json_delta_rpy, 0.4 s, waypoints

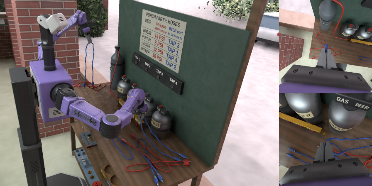R 534 -246 176, 36 21 -91, 51 -86 0, 6. L 460 500 472, 34 0 -94, 0 -100 0, 6. Base. Camera -166 -1292 984, 48 75 -45, 86 -50 8

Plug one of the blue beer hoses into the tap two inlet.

{"right": {"position": {"x": -42.7, "y": 74.7, "z": -102.9}, "rotation": {"roll": 0.1, "pitch": 0.0, "yaw": 0.1}, "grip": 0.00}, "left": {"position": {"x": -0.1, "y": -0.1, "z": 0.4}, "grip": 0.00}}
